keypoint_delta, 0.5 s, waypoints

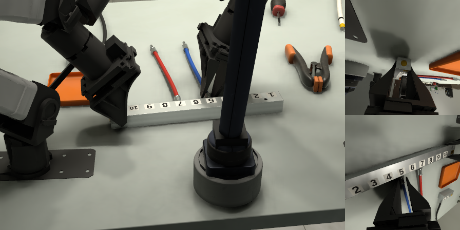R 61 555 857, -43 90 -6, -89 -43 -15, 18. L -95 561 799, 62 78 10, -16 0 99, 30. Camera 578, 0 58 82, 100 1 0

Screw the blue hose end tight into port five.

R550545507391430483418399486 L500500500502500490498500510
